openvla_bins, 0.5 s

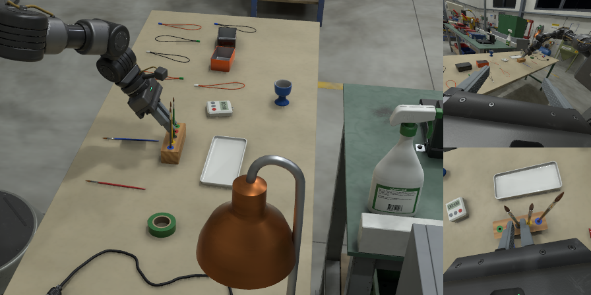R -128 -58 1706, 58 70 42, -11 57 -81, 14. L -493 -614 2156, 58 54 -61, -81 34 -47, 110. Camera 1020, 2 -81 -58

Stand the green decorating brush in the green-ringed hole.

132 129 128 128 128 128 0 128 128 128 128 128 128 255
